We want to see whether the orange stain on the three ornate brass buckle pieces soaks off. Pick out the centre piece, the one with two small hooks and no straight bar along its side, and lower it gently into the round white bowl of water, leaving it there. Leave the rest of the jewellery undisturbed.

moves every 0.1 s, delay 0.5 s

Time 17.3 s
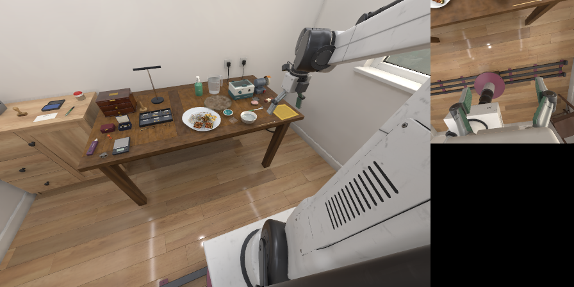C548 R578591379500600500595500530126e548489263

hold
R497501502
R493503505500501500500
R483508511500502500500
R472513517500504500500
R461518524500506500500
R453522529500507500500
R448524532500508500500
R446525533500508501460
R445525533500508501460
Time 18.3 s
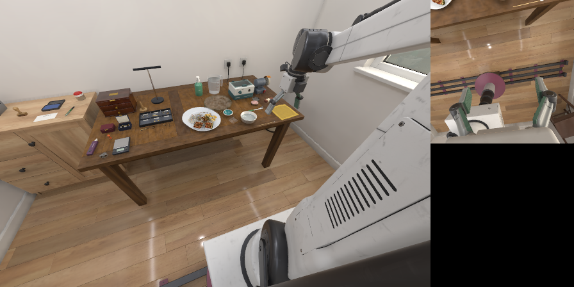C548 R576592381500600500596500529126e548489264

R446525533500508501460
R445525534501508500460
R446525534501508500467
R445525534501508501500
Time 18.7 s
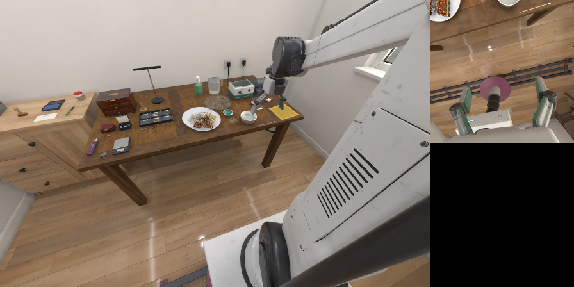C548 R562599390501600500598499522126e548490274

R446525534500508501500
R446526533500508501500
R446525533500508501500
R445525533500508501500
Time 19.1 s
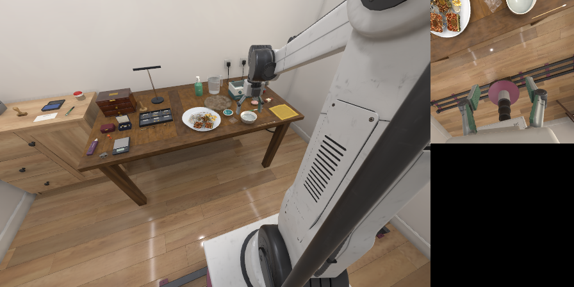C548 R543607401501600499599500512091e545494287

R445525534500508500500
R445526534501508500500
R446526533501508500500
R447528533501508501500
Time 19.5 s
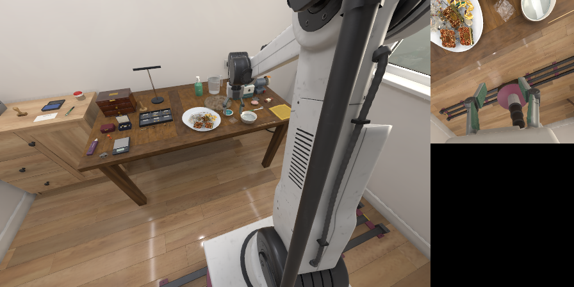C548 R525616413500600500600500503072e539499301

R447530532500508501500
R449533532500509501500
R450536530500508500500
R455538527501508500500
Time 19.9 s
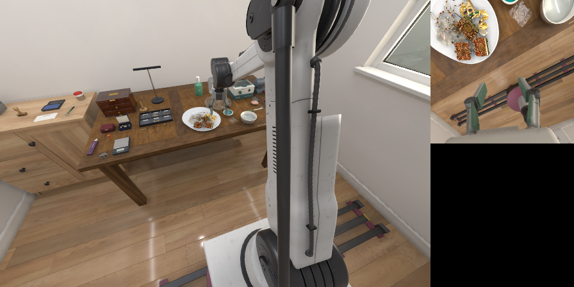C548 R507625425501600499600499493072e531508315

R462539523501507500500
R472533517501506501500
R483524511
R492514506
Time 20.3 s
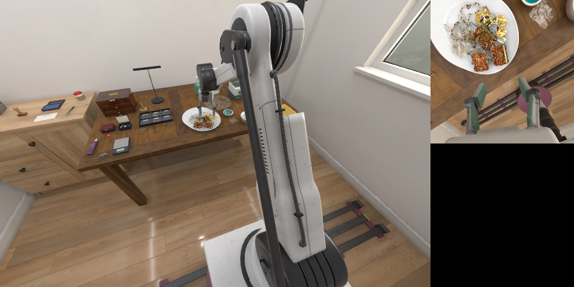C548 R489634436500600499599500484072e523520328

R496508502
R498505501
hold
hold
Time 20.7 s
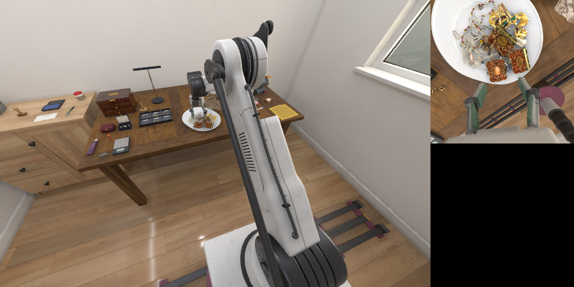C548 R475647444501600500597499475072e515533337

R500501500
hold
hold
hold
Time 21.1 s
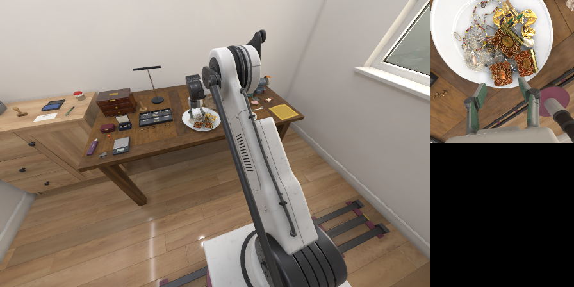C548 R473651446500600500596500474072e513536339

R500503500
R499507500499500501500
R499515499497498503500
R500521499496497504500
R500524499496497505500
R500523500497498504500
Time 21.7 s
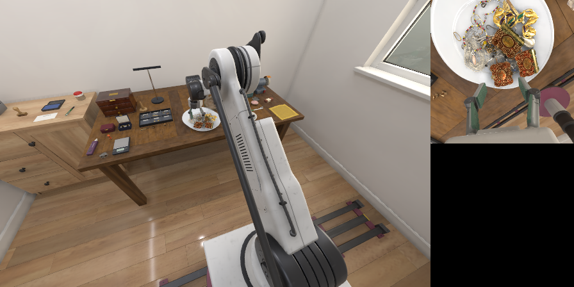C548 R473652446500600500597500474072e513536339

R500520500
R500516500
R500512500
R500508500
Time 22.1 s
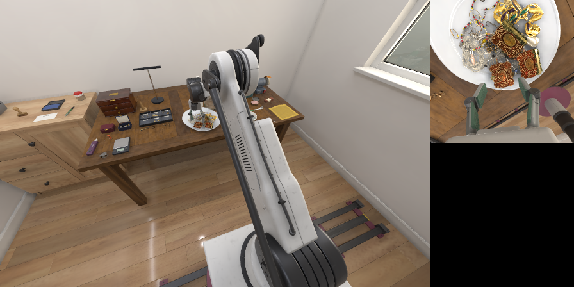C548 R473656445497600498597502475072e513539341

hold
hold
hold
R500500500500500500485
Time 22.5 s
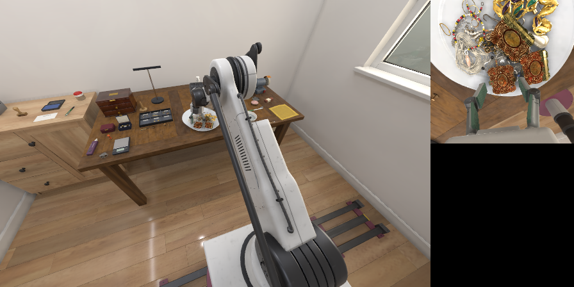C548 R473663445494600495597505477072e513543344

hold
hold
hold
hold
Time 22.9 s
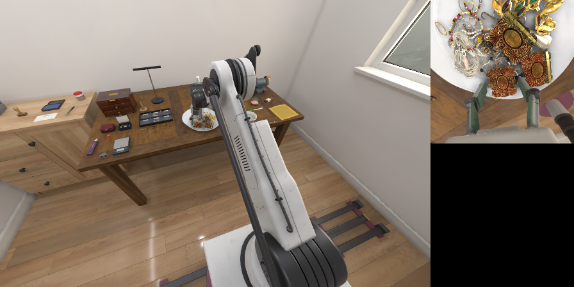C548 R473665445494600495597505477072e513544345

hold
hold
hold
R500496500
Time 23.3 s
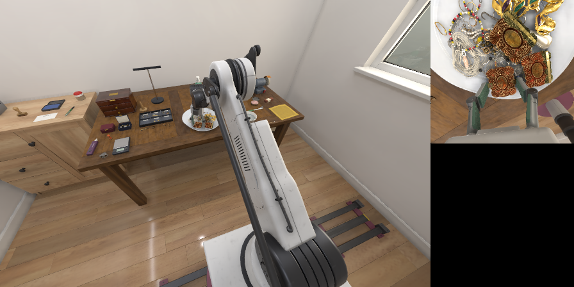C548 R473665445494600495597505477062e513544345

R500491500
R501483500
R502476500
R508465501
R517458503
R534461507501500499500
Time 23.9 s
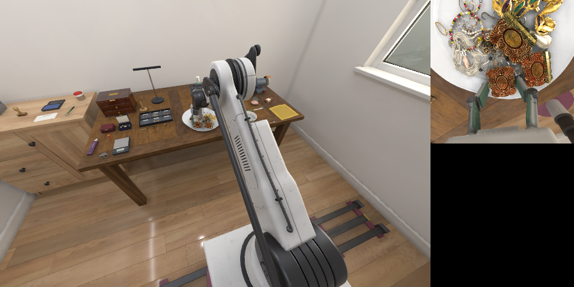C548 R473664445494600495597505477062e513544345

R549470510
R561483513502500499500
R566492514
R568497514501500498500
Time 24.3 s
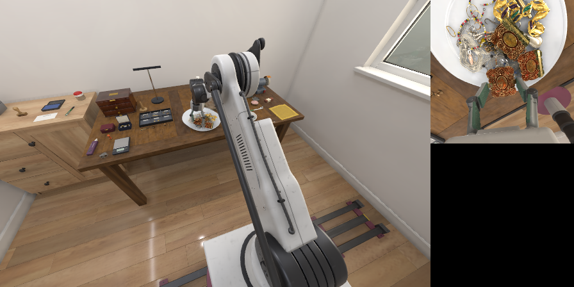C548 R474655446494600495597505477062e515540343

R568500515501500498500
R568500514501500498500
R568500514501500498500
R568500514501500498500
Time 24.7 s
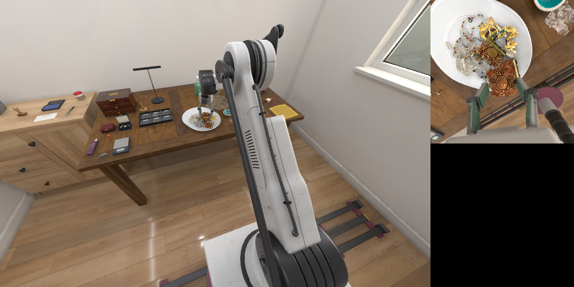C548 R490646449495600496597504477062e522533340

R568500514502500498500
R568501514502500498500
R568501514
R568502515501500498500
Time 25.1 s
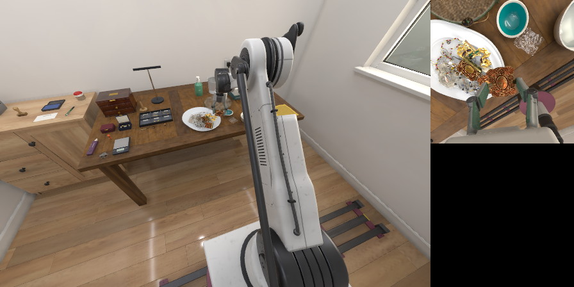C548 R513645454496600497597503477062e531532341

R567503514
R561508512
R551514510
R533516507
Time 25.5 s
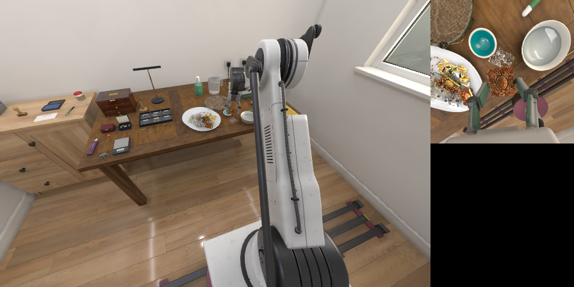C548 R536646458498600499597502477062e541533343

R517514504
R506510502
R502507500
R501504500
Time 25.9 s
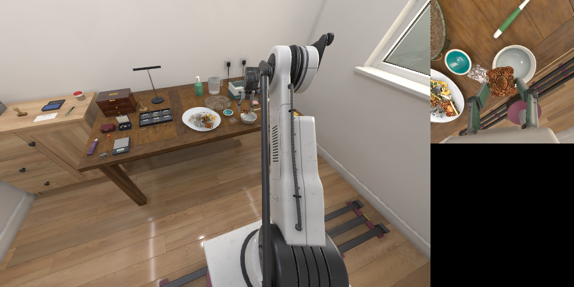C548 R558647463499600500597501477062e550537346

hold
R500501500
hold
hold
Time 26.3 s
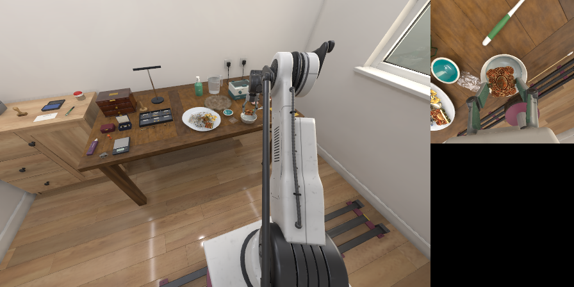C548 R565652464500600500597500477062e554541348

R501504500
R502509500
R503516501
R503520501
R502521500
R501519500
